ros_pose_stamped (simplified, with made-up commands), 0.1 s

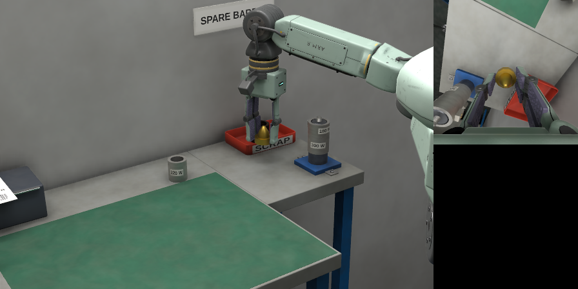R 837 -59 73, 0 1 -100, 91 42 0, 39. Base. Camera -351 740 668, 80 -46 -40, -51 -86 -3
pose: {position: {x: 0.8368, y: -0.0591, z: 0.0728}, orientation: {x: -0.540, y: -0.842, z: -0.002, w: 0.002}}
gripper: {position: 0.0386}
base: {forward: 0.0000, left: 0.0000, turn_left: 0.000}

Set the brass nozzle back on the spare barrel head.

pose: {position: {x: 0.8330, y: -0.0635, z: 0.1219}, orientation: {x: -0.495, y: -0.869, z: -0.002, w: 0.003}}
gripper: {position: 0.0282}
